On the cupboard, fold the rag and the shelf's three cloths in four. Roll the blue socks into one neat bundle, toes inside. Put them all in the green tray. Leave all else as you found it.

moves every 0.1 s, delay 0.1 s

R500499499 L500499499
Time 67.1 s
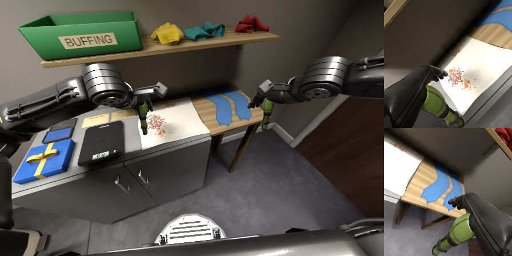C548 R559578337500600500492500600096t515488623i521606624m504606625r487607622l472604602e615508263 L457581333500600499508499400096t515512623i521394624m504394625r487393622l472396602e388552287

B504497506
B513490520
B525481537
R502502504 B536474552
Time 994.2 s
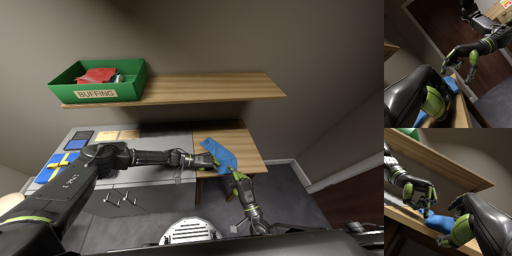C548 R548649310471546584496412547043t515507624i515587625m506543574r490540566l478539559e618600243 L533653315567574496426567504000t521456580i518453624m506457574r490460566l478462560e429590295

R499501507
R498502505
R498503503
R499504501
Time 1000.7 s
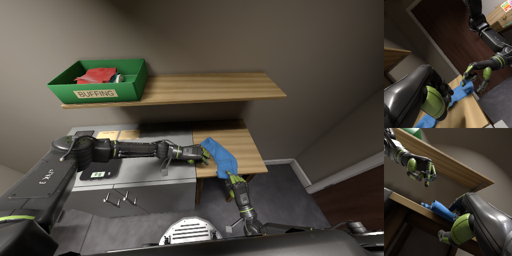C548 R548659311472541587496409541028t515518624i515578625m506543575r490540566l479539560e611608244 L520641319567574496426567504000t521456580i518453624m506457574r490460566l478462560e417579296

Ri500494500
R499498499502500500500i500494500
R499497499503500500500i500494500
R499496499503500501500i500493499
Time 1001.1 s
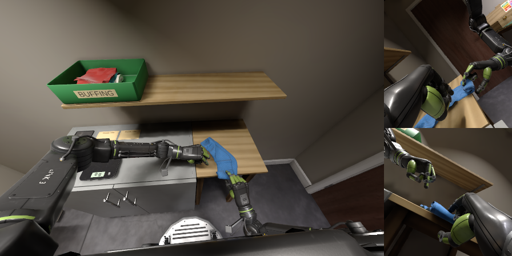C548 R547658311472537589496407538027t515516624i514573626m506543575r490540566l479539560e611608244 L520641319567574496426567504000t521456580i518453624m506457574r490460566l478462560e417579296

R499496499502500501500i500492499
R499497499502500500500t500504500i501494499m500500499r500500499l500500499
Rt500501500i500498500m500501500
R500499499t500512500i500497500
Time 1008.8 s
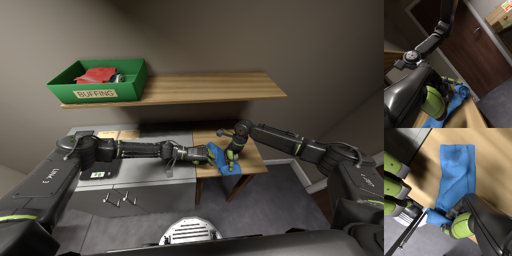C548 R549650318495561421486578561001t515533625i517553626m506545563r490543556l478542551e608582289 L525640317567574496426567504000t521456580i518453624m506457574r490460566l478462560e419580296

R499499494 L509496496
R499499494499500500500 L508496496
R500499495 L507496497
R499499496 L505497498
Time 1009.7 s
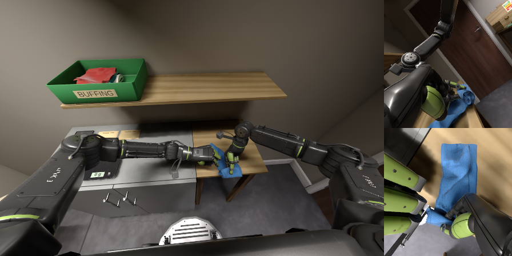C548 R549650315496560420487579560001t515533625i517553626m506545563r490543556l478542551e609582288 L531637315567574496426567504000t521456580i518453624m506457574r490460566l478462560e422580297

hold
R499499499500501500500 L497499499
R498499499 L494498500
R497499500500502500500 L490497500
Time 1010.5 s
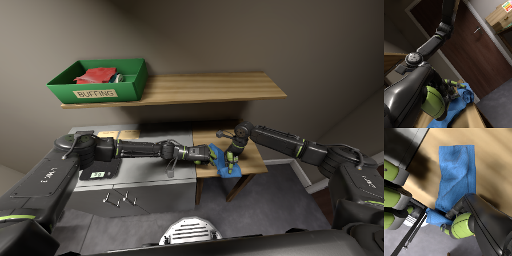C548 R548650316491560420490579560001t515533625i517553626m506545563r490543556l478542551e609582288 L526637316567574496426567504000t521456580i518453624m506457574r490460566l478462560e418578297

R494499503500508501500 L489498501
R494499503501508501500 L494499500
R494499503501508500500 L499500500
R494499503500507500500 L503501500
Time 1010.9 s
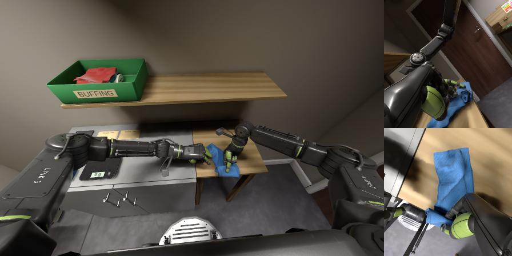C548 R545650317481560422496579561001t514533625i517553626m506545563r490543556l478542551e609583288 L522636317567574496426567504000t521456580i518453624m506457574r490460566l478462560e415577296

R494499503500507500500 L506503500
R495499502500507500500 L507504500
R496499501500505500500 L507503500
R496499501500504500500 L506503500
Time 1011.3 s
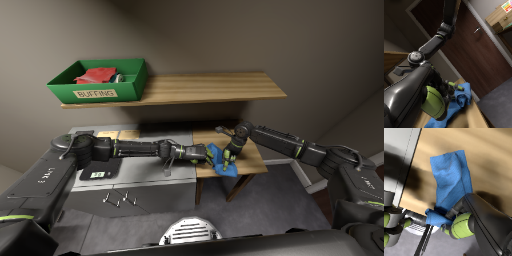C548 R543650319473560424503579561001t514533625i517553626m506545563r490543556l478542551e609584288 L524638317567574496426567504000t521456580i518453624m506457574r490460566l478462560e417578296

R497499500500503500500 L504502499
R498499500 L502500499
hold
hold
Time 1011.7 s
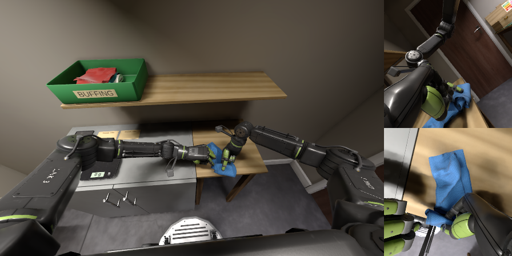C548 R542650320470559426506579561001t514533625i517553626m506545563r490543556l478542551e609584288 L526639317567574496426567504000t521456580i518453624m506457574r490460566l478462560e419580297

hold
L498500500500499500500
L496500502500498500500
L493499506500497500500
L491499509500496501500
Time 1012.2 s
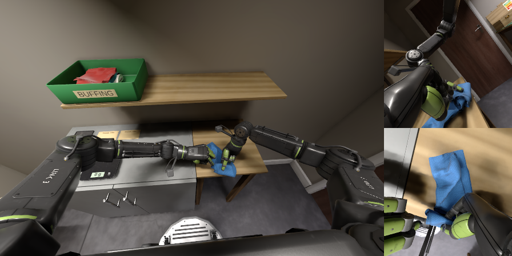C548 R541650320470560426506579561001t514533625i517553626m506545563r490543556l478542551e609584288 L526639318567574497426567503000t521456580i518453624m506457574r490460566l478462560e419580296

R500499499 L488500511500495501500
R501499498500499501500 L486500513501493500500
R503499498501497501500 L485501515501493500500
R504498498501495501500e501496501 L484500516500493501500
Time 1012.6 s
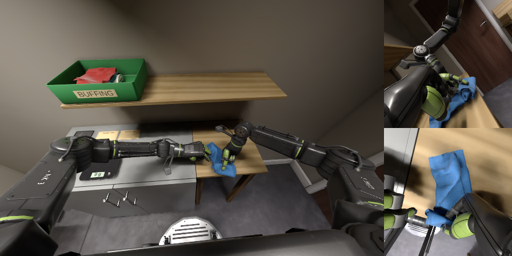C548 R542650320470559426505579561001t514533625i517553626m506545563r490543556l478542551e609584287 L522640323566575501425566498000t521456580i518453624m506457574r490460566l478462560e415580295

R505498498500494501500 L485500516500492501500
R506499498500494501500 L485501516500492501500
R506499498500494501500 L485501515500493501500
R506499498500494502500 L486500514500494500500
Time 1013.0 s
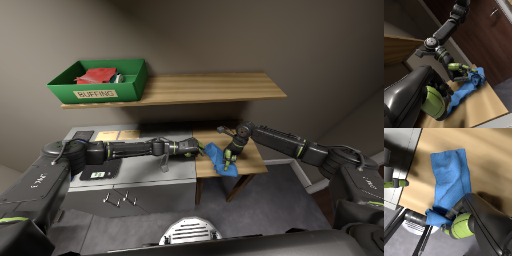C548 R545650319475559423498579562001t514533625i517553626m506545563r490543556l478542551e610583287 L514641332564576510425565488000t521456580i518453624m506457574r490460566l478462560e412581292

R505499498500494502500 L488500512500494500500
R505499498500495501500 L491500509500495501500
R504498498500496500500 L493499507501496501500
L495498504
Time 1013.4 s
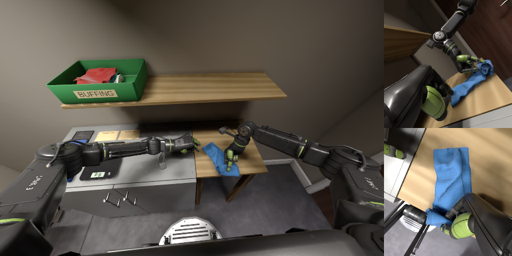C548 R547650319480559421491579561001t514533625i517553626m506545563r490543556l478542551e610583287 L509642337562577515425564482000t521456580i518453624m506457574r490460566l478462560e409581291

R500499499500499500500 L497499501500499500500
R500499499
hold
hold
hold
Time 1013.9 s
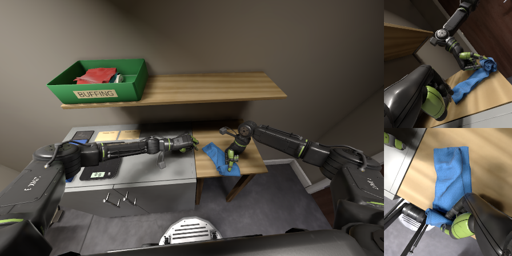C548 R548650318482559421489579561001t514533625i517553626m506545563r490543556l478542551e610582287 L508641339562577517426564480000t521456580i518453624m506457574r490460566l478462560e409581290

L504500502500497500500
L508502505500493500500
L513504508500488500500
L517505512500484501500
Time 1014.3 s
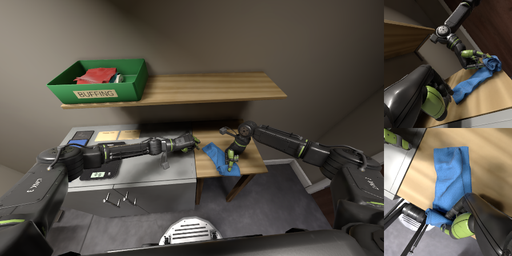C548 R548650318482559421489579561001t514533625i517553626m506545563r490543556l478542551e610582287 L510642341560577521427564474000t521456580i518453624m506457574r490460566l478462560e410584290

L520506513499483501500
L520506513500484500500
L516507512500486500500
L511507509500490501500
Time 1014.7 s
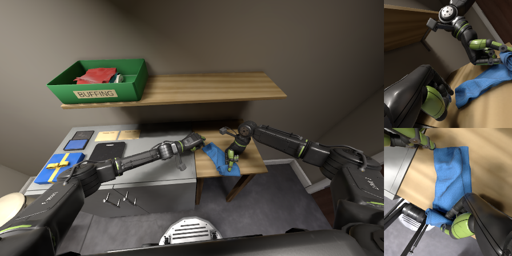C548 R548650318482559421489579561001t514533625i517553626m506545563r490543556l478542551e610582287 L518646348552578533435562457000t521456580i518453624m506457574r490460566l478462560e417599283

L507507505
L504507502
L502507501
L502507500
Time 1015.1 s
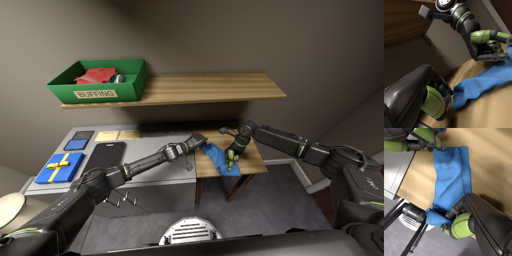C548 R548650319482559421489579561001t514533625i517553626m506545563r490543556l478542551e610582287 L521650351549579536437561453000t521456580i518453624m506457574r490460566l478462560e423606280

L502507499
L501506499500499500500
L500505500
L500503499
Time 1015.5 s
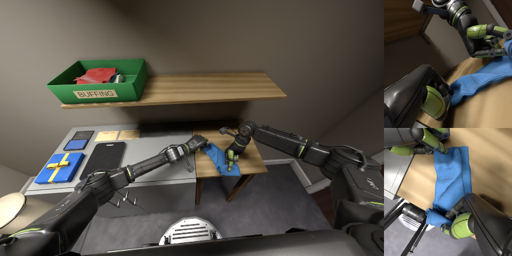C548 R548650319482559421489579561001t514533625i517553626m506545563r490543556l478542551e610582287 L522653351549579537437561453000t521456580i518453624m506457574r490460566l478462560e426608279

L500500499
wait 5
L499499499
L499500499
hold
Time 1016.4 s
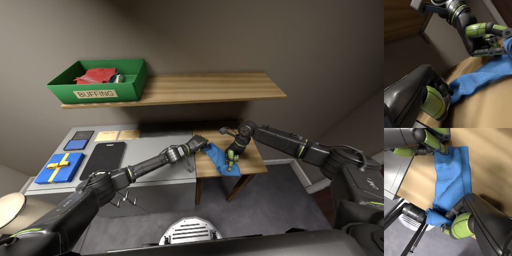C548 R548650319482559421489579561001t514533625i517553626m506545563r490543556l478542551e610582287 L522654351549579537437561452000t521456580i518453624m506457574r490460566l478462560e426608279

L500500499
hold
L500500500
L501499502
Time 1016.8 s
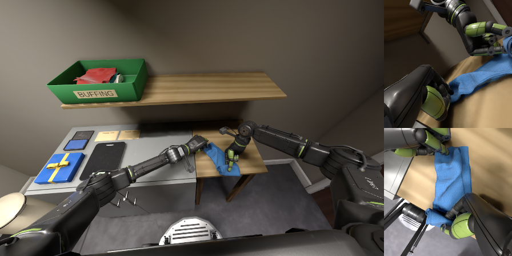C548 R548650319482559421489579561001t514533625i517553626m506545563r490543556l478542551e610582287 L522654351549579537437561452000t521456580i518453624m506457574r490460566l478462560e427608279

L503499505
L505500506
L506500506
L505499506
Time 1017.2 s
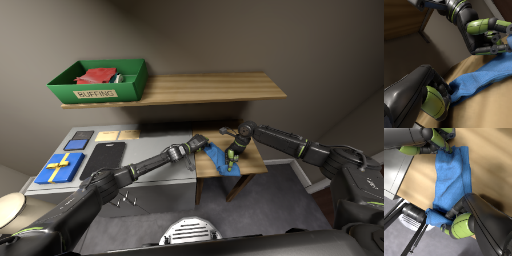C548 R548650319482559421489579561001t514533625i517553626m506545563r490543556l478542551e610582287 L524655353549579537437561452000t521456580i518453624m506457574r490460566l478462560e429607281

L505499506
L506499504
L507500503
L508499503
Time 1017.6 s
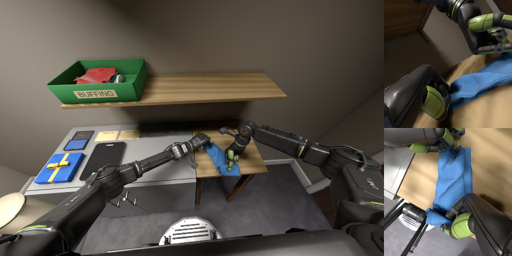C548 R548650318482559421489579561001t514533625i517553626m506545563r490543556l478542551e610582287 L526655356549579537437561452000t521456580i518453624m506457574r490460566l478462560e433606283

L507500503
L507500503
L507499503
L507500503
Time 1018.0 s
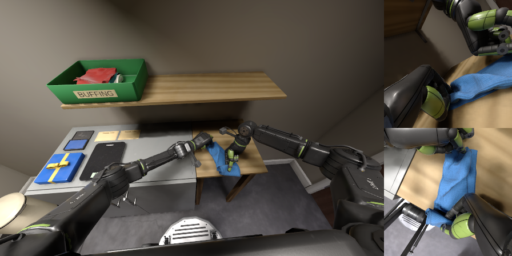C548 R548650318482559421489579561001t514533625i517553626m506545563r490543556l478542551e610582287 L530656358549579537437561452000t521456580i518453624m506457574r490460566l478462560e437606285

L508500502i499499500
L507499502
L508499502
L508500502
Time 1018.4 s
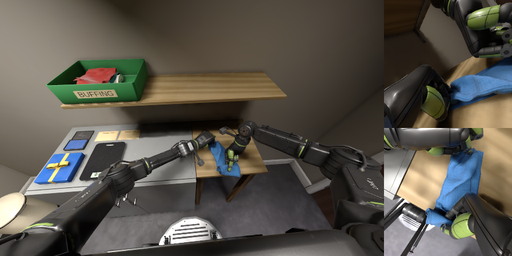C548 R548650318482559421489579561001t514533625i517553626m506545563r490543556l478542551e610582287 L533656359549579537437561452000t521456580i517453624m506457574r490460566l478462560e442605286

L507500501
L503499500i499497501
hold
L500499499i499496501
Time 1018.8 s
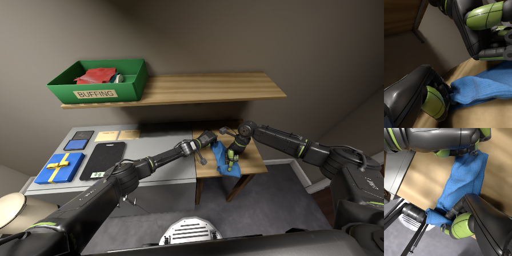C548 R548650319482559421489579561001t514533625i517553626m506545563r490543556l478542551e610582287 L537656360549579537437561452000t521456580i517454624m506457574r490460566l478462560e445604287

hold
hold
L499496499
L498492499i499496501
L497487499
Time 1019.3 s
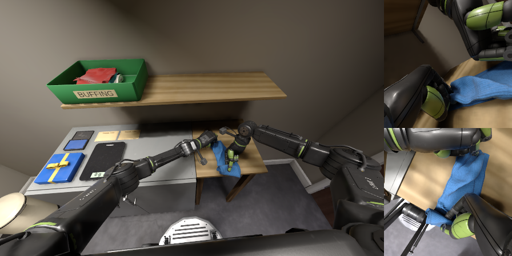C548 R548650318482559421489579561001t514533625i517553626m506545563r490543556l478542551e610582287 L537656360549579537437561452000t521456580i517453624m506457574r490460566l478462560e445604287

L496483498i500498501
L495483498
L495484498i500499500
L493486495501502500500i500501500
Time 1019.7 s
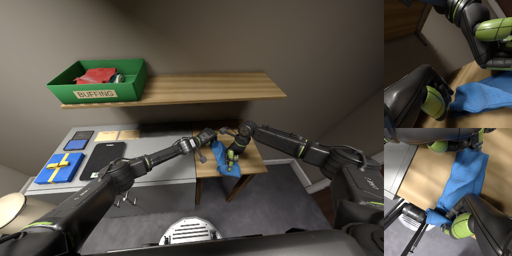C548 R548650318482559421489579561001t514533625i517553626m506545563r490543556l478542551e610582287 L536650360549579537437561452000t521456580i517452625m506457574r490460566l478462560e440603287

L493488491501504499500
L491490485500506499500
L490490479500508498500
L488490474501511498500
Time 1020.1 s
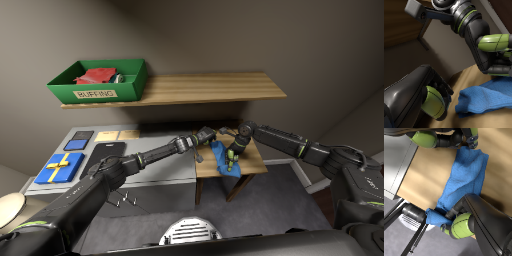C548 R548650318482559421489579561001t514533625i517553626m506545563r490543556l478542551e610582287 L533645357551578535435562456000t521456580i517452625m506457574r490460566l478462560e433600289

R499499500 L487491470501513498500
L488491469501513498500
R499499501500499501500 L489492468501514498500
R500499502 L491493469500514498500
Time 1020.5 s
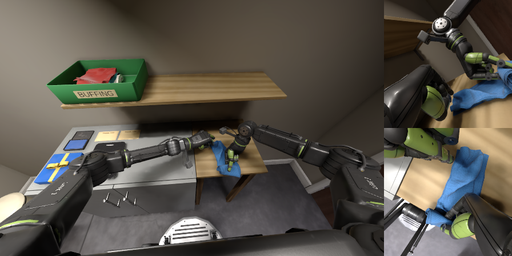C548 R548650319482559421489579561001t514533625i517553626m506545563r490543556l478542551e610582287 L528640344559576527431565469000t521456580i517452625m506457574r490460566l478462560e422593290

L492495471500513499500
R499498501 L494496474500512499500
R499498501500500501500 L497497478500511499500
R499499501 L500498482500510500500
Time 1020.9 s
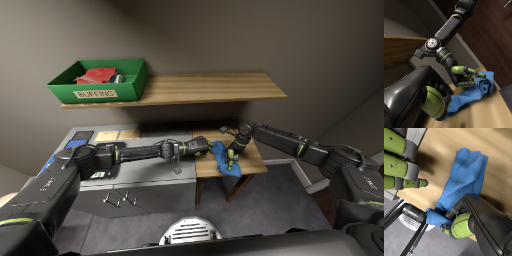C548 R548650320482558421488579561001t514533625i517553626m506545563r490543556l478542551e609583288 L526638331565574515428567483000t521456580i517452625m506457574r490460566l478462560e416586292

L503499484500509500500
L507500485500508500500
L510500486500508500500
L512500487500508500500
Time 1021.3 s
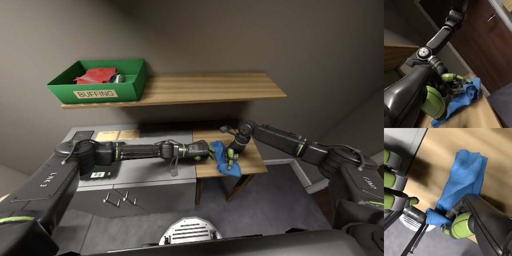C548 R548650320481558421487579560001t514533625i517553626m506545563r490543556l478542551e609583288 L527638325567574507426567492000t521456580i517452625m506457574r490460566l478462560e418583295

L512501488500507500500
L512502489500506500500
L511501491500505500500
L509501493500503500500
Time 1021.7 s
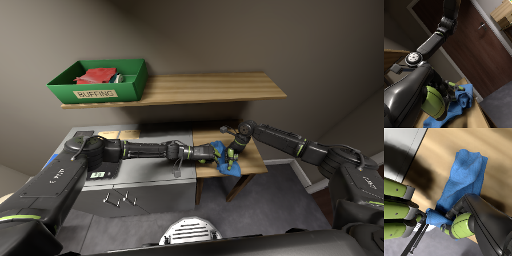C548 R548650320481558421487579560001t514533625i517553626m506545563r490543556l478542551e609583288 L533639318567574499426567501000t521456580i517452625m506457574r490460566l478462560e424582297

L506501496500502500500
L504503498
L503505499
L502507499
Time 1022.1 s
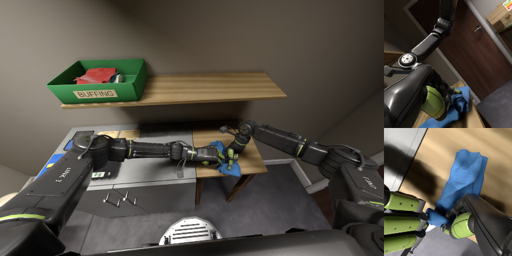C548 R548650320481558421487579560001t514533625i517553626m506545563r490543556l478542551e609583288 L536640317567574496426567504000t521456580i517452625m506457574r490460566l478462560e427582298

L501509500
L501510500
L501510500
L501510500
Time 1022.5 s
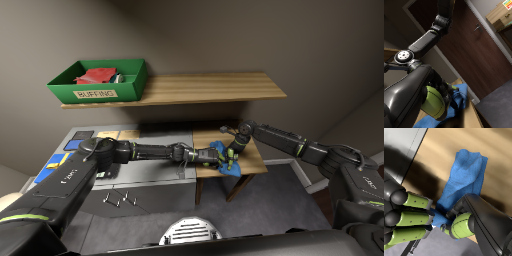C548 R548650320481558421487579560001t515533625i517553626m506545563r490543556l478542551e609583288 L537644317567574496426567504000t521456580i517452625m506457574r490460566l478462560e430585298

L501509500
L500506500
L500504499
hold
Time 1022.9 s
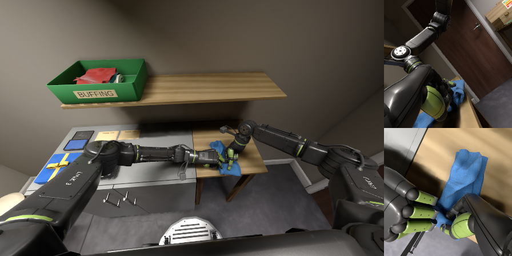C548 R548650320482558421488579560001t515533625i517553626m506545563r490543556l478542551e609583288 L538649317567574496426567504000t521456580i517453624m506457574r490460566l478462560e432588297

hold
R499498500 L499499499
Li499499500
hold
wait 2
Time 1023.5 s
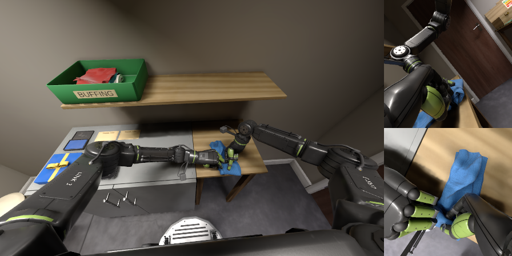C548 R548650320482558421488579560001t515533625i517553626m506545563r490543556l478542551e609583288 L538649317567574496426567504000t521456580i517452624m506457574r490460566l478462560e433588297

R499498498t501516495i502486495m500500501
R500497498t501511497i501492497m500499504r500499503l500499501 Li500499500
R500497498t501502498i499504499m500500507r500499504l501498505 L500500499
R499497498t500502499i498505499m500499509r500498508l501498508 L500501499
R499497497t500495499i498510498m500499508r500500505 L499501499i499500500
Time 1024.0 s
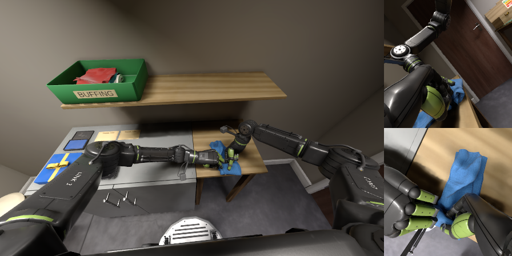C548 R548650320482558421487579560001t515533625i517555627m506544565r490542557l478541552e609583287 L538649318567574496426567504000t521456580i517452624m506457574r490460566l478462560e433588297

R500496497t500496500i499507499m500499504r500500504 L499500499i500501499
Rt500493500i499509499r500500502 L499501499i500503499
R500497497t500495500l500500501
R500497497i500503500r500499501 L499501499i500499501
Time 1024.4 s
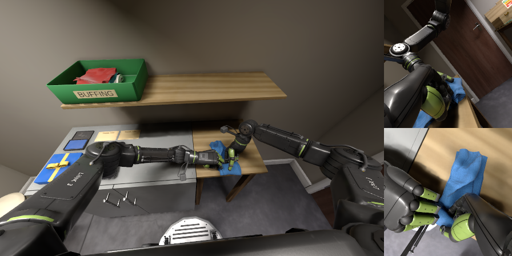C548 R548649319481558421487579560011t515528624i515566625m506543574r490541565l479539559e610582287 L538650317567574496426567504000t521456580i517453623m506457574r490460566l478462560e433589297

R500497498t500497500i500502501r500499501
R499497498 L500501499
hold
R499497500 L499500499i500501500
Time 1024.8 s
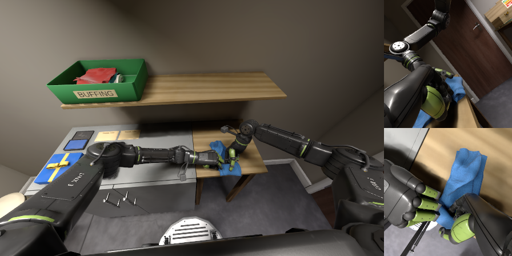C548 R548648319481558421487579560017t515524624i515571625m506543574r490540566l479539560e611582287 L538651318567574496426567504000t521456580i517452624m506457574r490460566l478462560e433589296

R500497501t500499500 L499500499
R500498503 L499501499i499500500
R499498504501499500500
R499497505 L499500499
